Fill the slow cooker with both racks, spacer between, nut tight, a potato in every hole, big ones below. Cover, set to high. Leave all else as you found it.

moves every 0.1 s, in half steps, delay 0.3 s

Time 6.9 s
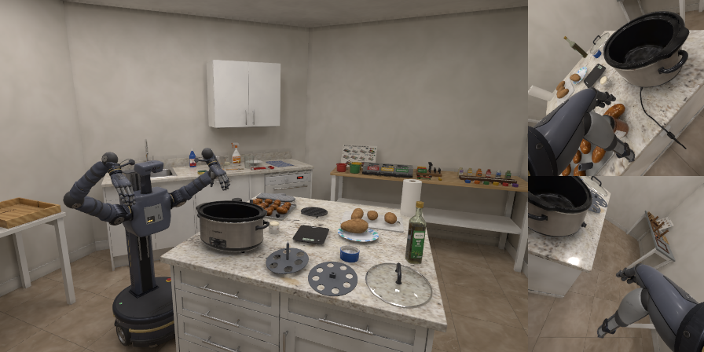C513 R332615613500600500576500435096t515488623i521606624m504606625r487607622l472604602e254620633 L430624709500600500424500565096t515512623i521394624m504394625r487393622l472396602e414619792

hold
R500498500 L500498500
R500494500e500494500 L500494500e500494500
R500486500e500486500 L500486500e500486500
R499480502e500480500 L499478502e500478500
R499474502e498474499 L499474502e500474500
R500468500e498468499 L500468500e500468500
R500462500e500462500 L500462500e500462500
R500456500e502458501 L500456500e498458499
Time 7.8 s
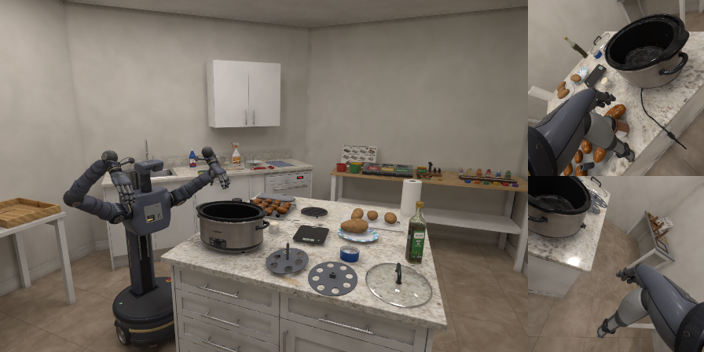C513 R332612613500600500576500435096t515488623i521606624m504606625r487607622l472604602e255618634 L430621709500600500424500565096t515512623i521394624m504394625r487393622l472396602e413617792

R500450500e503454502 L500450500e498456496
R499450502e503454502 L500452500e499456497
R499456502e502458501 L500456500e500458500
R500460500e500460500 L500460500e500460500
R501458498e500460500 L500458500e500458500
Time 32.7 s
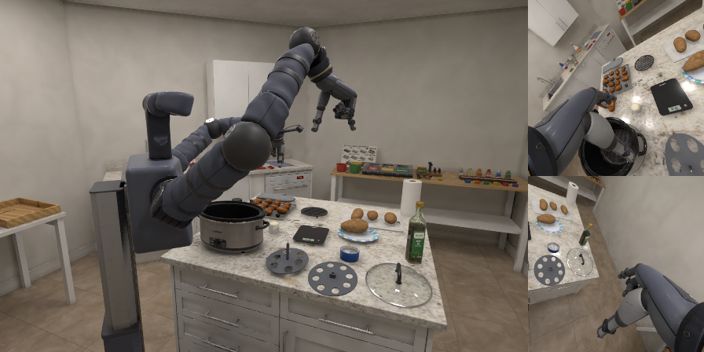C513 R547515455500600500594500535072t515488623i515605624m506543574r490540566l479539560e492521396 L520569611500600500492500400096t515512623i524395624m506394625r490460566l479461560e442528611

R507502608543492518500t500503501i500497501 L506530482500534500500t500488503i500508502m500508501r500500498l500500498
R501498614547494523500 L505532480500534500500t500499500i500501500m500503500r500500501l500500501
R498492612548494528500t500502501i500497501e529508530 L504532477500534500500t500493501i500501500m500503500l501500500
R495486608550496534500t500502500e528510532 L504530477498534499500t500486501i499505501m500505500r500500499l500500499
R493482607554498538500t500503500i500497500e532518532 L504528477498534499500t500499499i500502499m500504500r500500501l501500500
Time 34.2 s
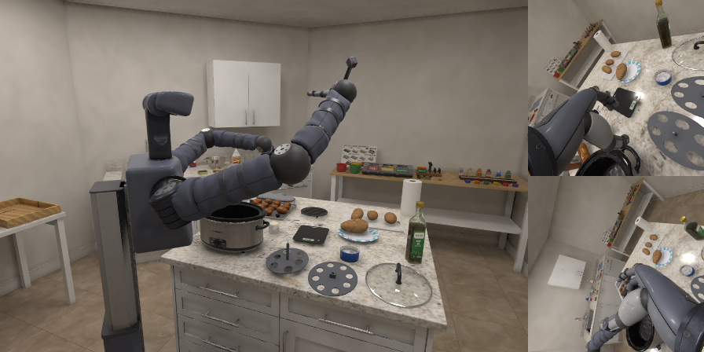C513 R551495531445487583574538555057t515497625i515595625m506544574r490541566l478539560e515534423 L524592595500600500417500445060t515488625i523413626m506413625r490460565l479461559e433540622

R590512520544508583500t501514500i501486500m500500498r500500498l500501498 L505530480498534499500t500493500i500507500m500505500r500500499l500500499
R596528514543508585500t500501499i500499499m500500501r500500501l500500501 L505532480500534500500t500502500i500503500r500500502l500500501
R596542509538508582500m500500501r500500501l500500501 L504532477500536500500i500505500m500505500r500500501
R592554505535508576500t499495499i499504499 L505530475498536499500t500497500i500502500m500502500e501514503
R587568502534508573500t499500500i500502500 L504532477498534499500t501485498i499507499m500506499r500500498l501500499e501514503
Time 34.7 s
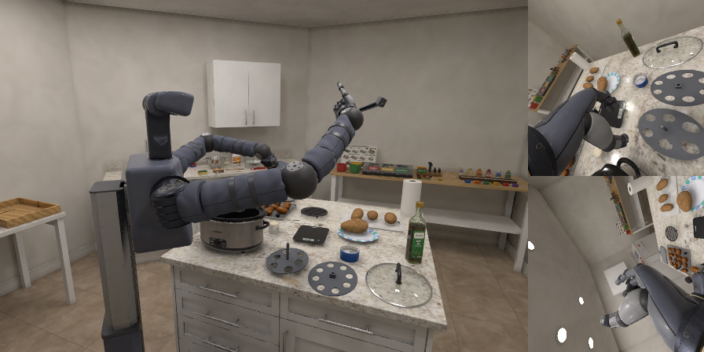C513 R575491538487426566540556572040t515508626i516583627m506544573r490540564l479539558e521547434 L525601589500600500403500474052t515485625i524417626m506418625r490460565l478461559e432546624

R583580500531508574500t500503500i500498500 L503536479500534500500t500496500i500505500m500505500r500500501l501500500e506518501
R573584501528506567500t500506500i500494500 L503542479500534500500i500505500r500500501e509522501
R562586501525506561500t501502500i500497500 L505548480500532500500t500498500i500503500m500502500r500499500e512524500
R555592502523508560500t500505500i500494500 L504554481500530500500t500502500m500502500r500499500e512526500
R550596501522508559500t501513499i501488499m500500497r500500497l501500497 L504558481498528499500t500495500i500503500m500502500r500500499e515528497
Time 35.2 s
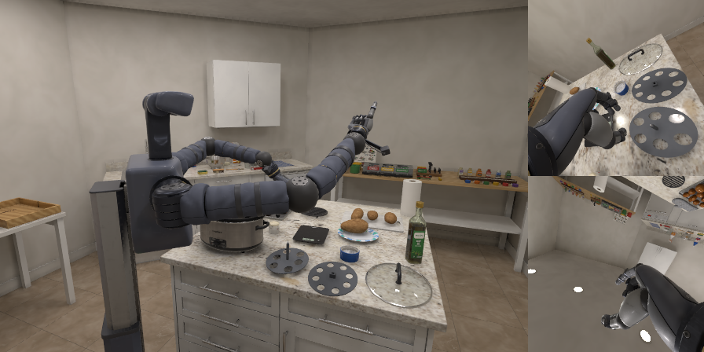C513 R601509538548421538507547588044t515506625i515587625m506544574r490540566l478539560e524558442 L526610582500600500400500508036t516476624i523424625m506425625r490460566l479461559e433550624

R545606503521508560500t500501500i500498500m500500501r499500500l501500500 L502562485498524499500t500502500i500501500r500501500
R538612501521508560500t500507500i500494500m500500498r500500499l500500499 L502564489500520500500t500495500i500502500m500501500
R529610503521510556500t499496500i499506500m500500502r500500502l500500502 L502564492500518500500t500503500i501500500
R522608501518510552500t500499500i500502500 L502562492499514497500
R515608502517508551500t500498500i500504500e497524512 L501552494499510497500i500499500
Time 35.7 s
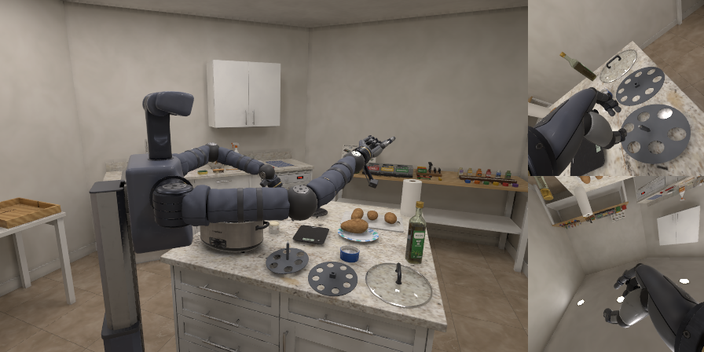C513 R617537538587454520492526596031t515515624i516577625m506543573r490540565l479539558e524565447 L527626577500600500406500534033t515476624i523428625m506428625r490460566l479461559e437558624

R507610504516508553500t500501500i500499500 L500540496500508500500
R498614503516510553500 L499522497
R494614503516510553500t500503500i500497500 L499506497500502500500
R488608505513510549500t500508500i500494500m500500499r500500499l500500499
R483600506512510546500t500503500i500497500m500500499r500500499l501500500
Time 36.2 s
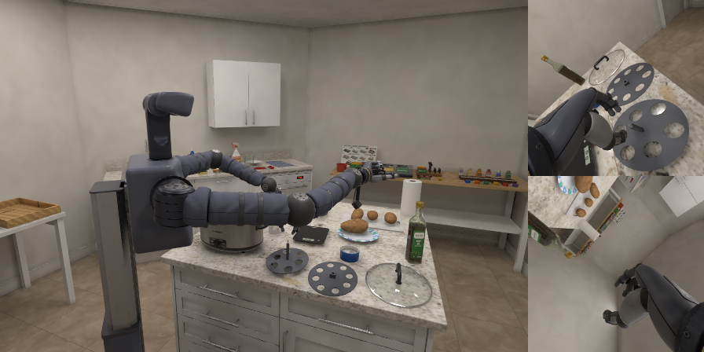C513 R622569538600500507493505600033t515514624i515579625m506544574r490540566l479539560e524572451 L528640576500600500410500544036t515479624i524428625m506428625r490460566l479461559e440566623

R475606507511510548500t500506499i500494499l500500499
R469610505512512551500t500499500i500501500m500500501r500500501l501500500
R464604507511512548500m500500501
R461598507511510545500l500500501
R452598507510512547500
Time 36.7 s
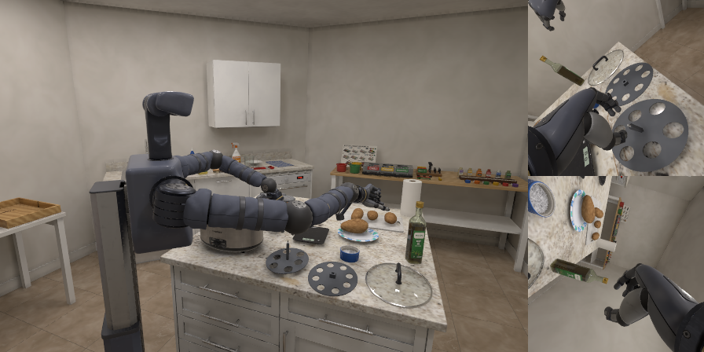C513 R617601539589545501504491600023t515520624i515573625m506544574r490540565l479539559e523579455 L528640576500600500410500544036t515479624i523427625m506428625r490460566l479461559e440566623

R444600509509512552500
R441594510508512551500
R440588507507512548500
R432586509507512548500
R423586509506512550500
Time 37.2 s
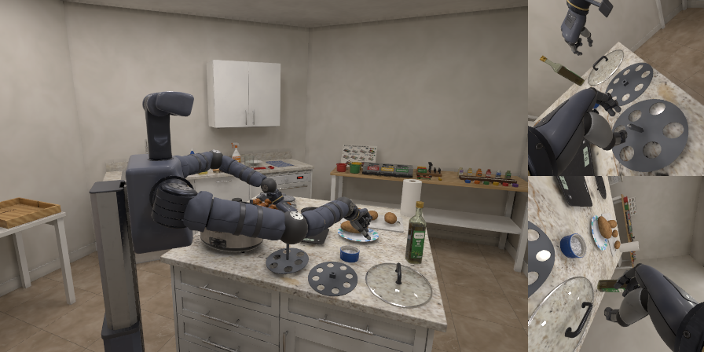C513 R603630542559580499520487597026t515519624i515575625m506544574r490540567l478539560e520588458 L528640576500600500410500544036t515479624i523427625m506428625r490460566l479461559e440566623

R417582507504512553500e487526511
R416576509505512551500
R438554508503510539500
R460532505502506524500
R480512502500502512500
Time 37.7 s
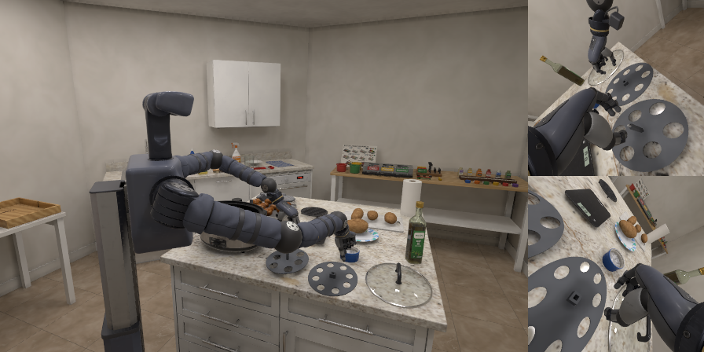C513 R582654544516599499536495593026t515519624i515575625m506544574r490540567l478539560e516596461 L528640576500600500410500544036t515479624i523427625m506428625r490460566l479461559e440566623

hold
hold
hold
R501518498t500501500 L500514500m500499500
R503536499t500506499i500496499m500500499r500500499l500500499 L498532499t500495500i500502500m500502500r500499500e507508495
R502550501t500502500i500498500m499500500 L497548501t500498500
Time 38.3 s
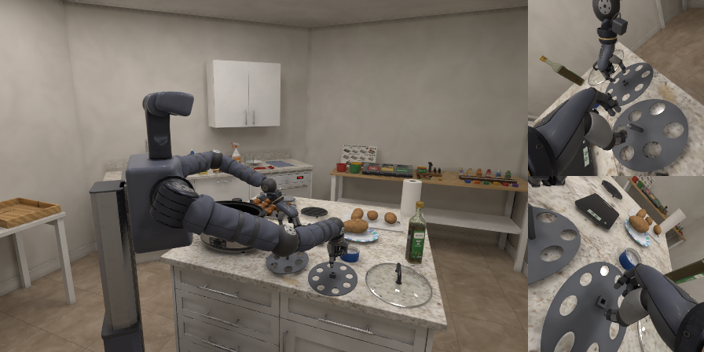C513 R573661545500600500540500592026t515519624i515575625m506544574r490540567l478539560e514600463 L528640576500600500410500544036t515479624i523427625m506428625r490460566l479461559e440566623

R500554500t500507499i500494499m500500499 L499552502t500491498i500504499m500504499r500500499
R500548500t500498501i500500501m500500501l501500500 L499550502t500501500i500501500m501501500r500500501
R500534500t500498500 L500542500t500493499i500503500m500503500r500500499
R498520499m500500501 L499536497t500504501i500499501m500499501r500500501
L498528499
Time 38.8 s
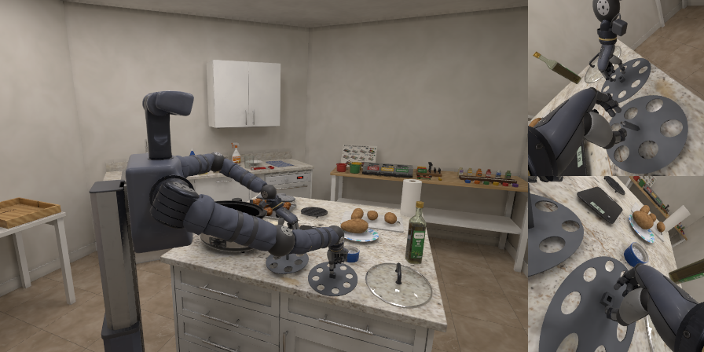C513 R574671545500600500540500592021t515522624i515573625m506543574r490540566l478539559e511603468 L528649576500600500410500544030t515475624i523430625m506430625r490460566l479461559e442570622

L500516500
hold
L500500500
R500500500t500504500i499495499 Lt500496500i500505500m500504500
Rt500505500i500494500 Li500506500m500505500
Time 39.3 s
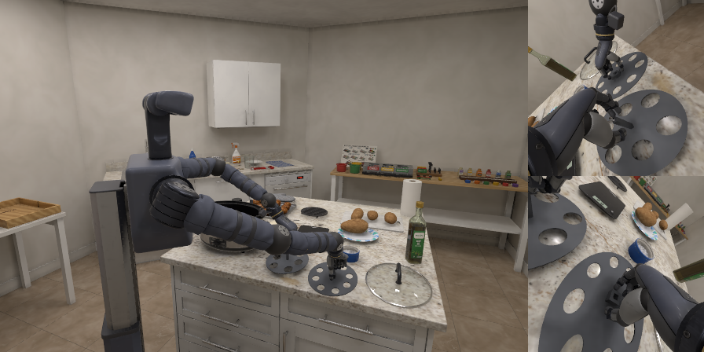C513 R573675545500600500540500592023t515520624i515573626m506543575r490540566l479539559e510603472 L528658576500600500410500544031t515476624i523430626m506430625r490460566l479461559e443575620

Li500506500m500505500
Rt500504500i500496500 Lt500497500i500506500m500505500
Rt500503500i500494500 Lt500497500i500506500m500505500
Rt500503500i500494500 Lt500497500i500506500m500505500
Rt500503500i500495500 Lt500497501i500506500m500505500
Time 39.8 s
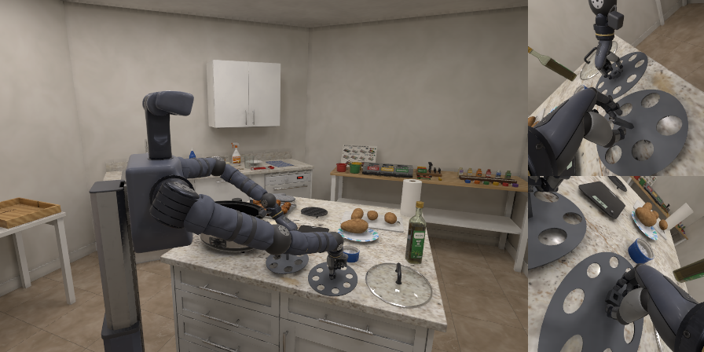C513 R574675545500600500540500592016t515525624i515569626m506543575r490540566l479539559e510603472 L528658576500600500410500544022t515472624i523436626m506435625r490460566l479461559e443575620

Rt500504500i500498499 Lt500496500i500506500m500505500
Rt500501500 Lt500496500i500506500m500505500
Rt501511497i502486496m500500498r500500499l500500499 Lt500494500i500502499m500505500
Rt502522492i504474490m500500497r500500497l500500498 Lm500500499
Rt503532487i506466484l501500497 Lt500499500i500503499m500501499
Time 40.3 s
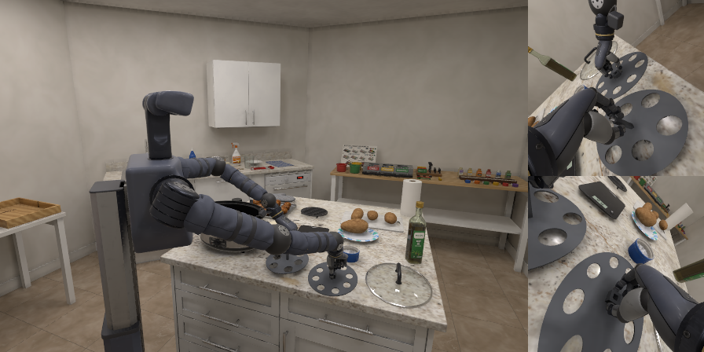C513 R574675545500600500540500592011t515528624i515565626m506543575r490540566l479539559e510603472 L528658576500600500410500544010t515468625i524444626m506442626r490460566l479461559e443575620

Rm500500497r500500497 Lt501488495i498510497m500507496r500500498l500500499
Rm500500497r500500497l501501497 Lt502476490i496516495m499513494r500500497l500500498
Rt503531487i506468485m500500497 Lt503472488i496515494m499515493l500500497
Rm500500497r500500497l500500498 Lt503479491i498508497m499513494r500500497
R500496500m500500497r500500497l500500498 L500496500t503479491m500514493r500500497l501499497
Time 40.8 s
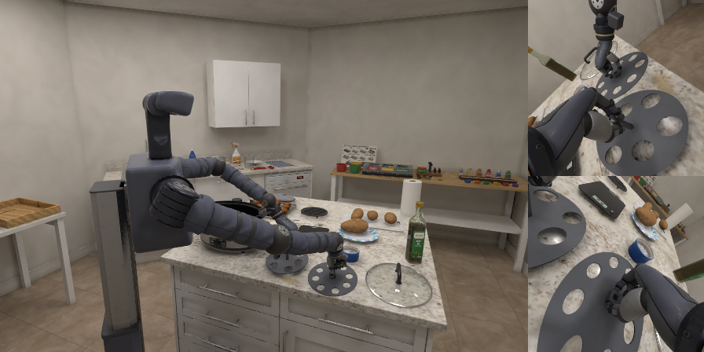C513 R574675545500600500540500592008t516530624i516562625m506544571r490540562l479539556e510603472 L528658576500600500410500544003t515464624i524449625m506444625r490460566l479461559e443575620

R500480500 L500480500i499505498m500515493r500500497
R500458500m500500497r500501498l500501498 L501458498t503479491r500500497l501499498e497472505
R500428500 L499428497t502477490i498507497m498516492r500500497l500500498
R499406497m500500497r499501498e529470454 L497408498t501479491i498507497l500500498
R497392494e529460454 L498396499t500476489i497508496m497516491r500499497l500500498
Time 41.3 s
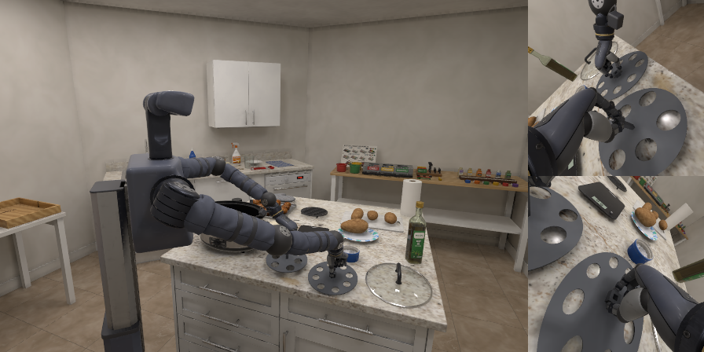C513 R574673545500600500540500592009t515529624i515562625m506544567r490540559l479540553e510603471 L528656576500600500410500544000t516462623i523452624m508444626r490460561l479460555e443574621

R495394488502502501500m500501498r499501499l500501499e527462453 L498396499t500473487i496510495m499517490l500499498
R493400475502504501500e523466444 L499396497t500472486
R491406460500508500500e519472435 L498396499t500471486i496513494m499518490r499499499
R487414442500510500500r500502499e515474423 L498394499t500472486i497514494l500499499
R482426427499514502500e510476415 L497396501
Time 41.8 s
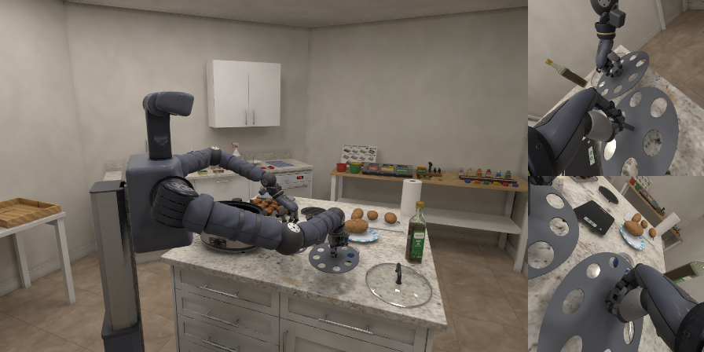C513 R573648544500600500541500591009t515530624i515562625m507544563r490541557l478541552e517596458 L528631576500600500410500544000t518461623i523451625m505446625r491459557l479459552e439562623

R479438416501516503500e502482409 L490402517500492500500i495513494m499518489r500498499
R478446411502516501500e495484405 L481416537500480500500t498471486i493513494m498520489
R477450408500518500500e490482409 L470444556500470500500
R478450411499518502500e485482415 L463472571499464502500
R478452411499518502500e481478417 L460486576499462502500i494517492m498519489
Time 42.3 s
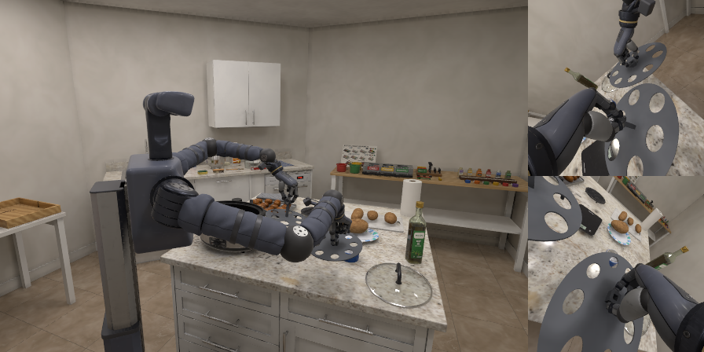C513 R569628525500600501552499586009t515530624i515562625m507545563r490543556l478542551e520590436 L527604579501600500408501540000t519460623i526453624m506446626r490458556l478458551e434551624

R479454409499518502500 L462490577502462501500m498521487
R480452407499518502500 L461490575502462501500i496514493
R480452407500516500500 L462490573500462500500
R479454412500516500500 L462492573500462500500
R480458419499516502500 L464492570502464501500
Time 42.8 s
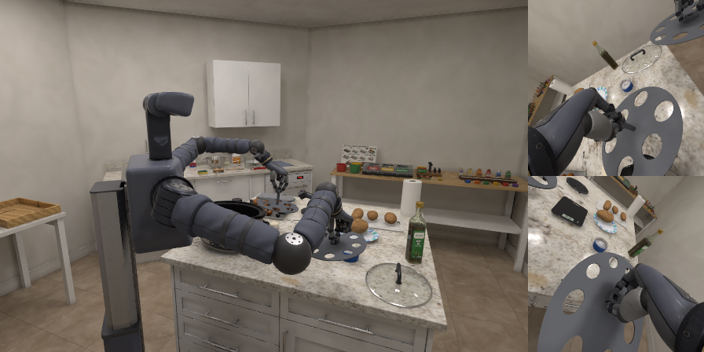C513 R563615501501600500566499576009t515530624i515562625m507545563r490543556l478542551e516585412 L517597598500600500400500507000t516461624i524455624m506446626r490457556l478458550e419549628

R485466438499512502500 L471492557502472501500e468498503
R492478458499508502500 L481494540502480501500
R498488480 L491498520500490500500
hold
L500498500502500501500
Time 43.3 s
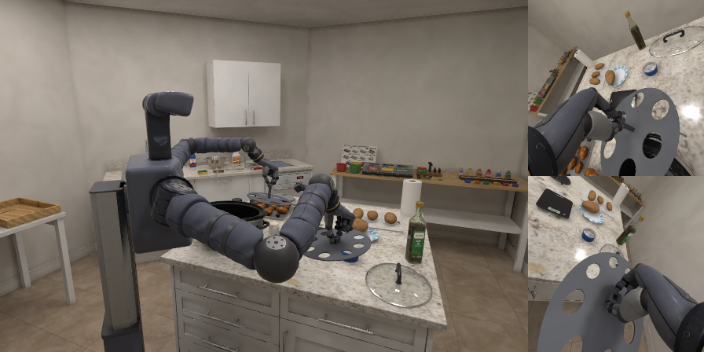C513 R558605480501600500575500566009t515530624i515562625m507545563r490543556l478542551e506579395 L508596616500600500403500476000t516461624i523454624m505446626r490457556l478458550e407551631

hold
hold
hold
hold
R498496499
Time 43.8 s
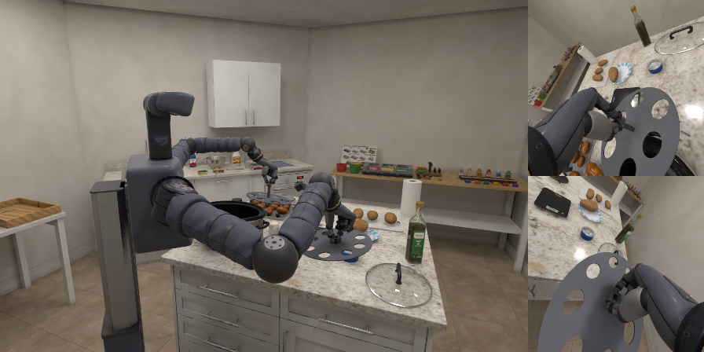C513 R558604479500600500576500565009t515530624i515562625m507545563r490543556l478542551e505578393 L508596618500600500404500473000t516461624i523454624m505446626r490457556l478458550e406551631

L497498498t499471485i495514493
hold
R497498498 L498496499
Rt504532486i506469485
hold
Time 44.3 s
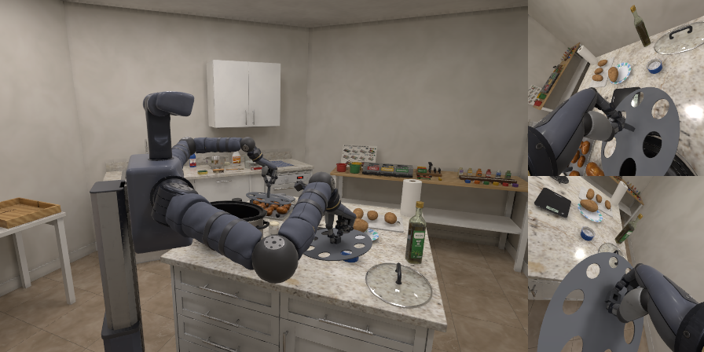C513 R558604479500600500576500565009t515530624i515562625m507545563r490543556l478542551e505578393 L507596618500600500404500473000t516461624i523454624m505446626r490457556l478458550e406551631

L498498499 B499500499
B497500495
B493500489
B490500483
B486500478
